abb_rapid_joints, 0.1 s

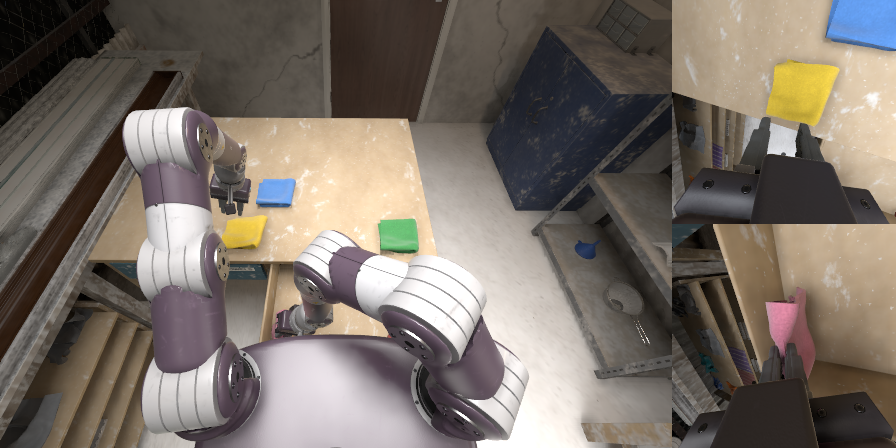R joints -53 40 64 75 142 31 -89, 231 156 797, -1 52 -85, 0 -85 -52, 9. L joints 7 57 -16 101 154 -36 -166, 530 302 990, 6 26 -96, 1 -97 -26, 35. Torso joints 786. Base. Head 0 55. Camera 15 2 1651, 57 0 -82, 0 -100 0
T_ROB_R: MoveAbsJ [-53.1,40.0,64.3,75.2,142.0,31.1,-89.1], vmax, fine, tool0;
T_ROB_R: g_MoveTo 8.9;
T_ROB_L: MoveAbsJ [6.7,56.6,-16.5,101.2,154.4,-36.0,-166.3], vmax, fine, tool0;
T_ROB_L: g_MoveTo 34.8;
Set_torso [785.8];
Set_base [0.0,0.0,0.0];
Set_head [-0.1,55.1];

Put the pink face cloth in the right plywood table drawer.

T_ROB_R: MoveAbsJ [-51.1,40.2,66.0,75.0,142.0,32.7,-91.3], vmax, fine, tool0;
T_ROB_R: g_MoveTo 4.7;
Set_base [0.2,-0.1,0.0];
Set_head [-0.2,55.0];
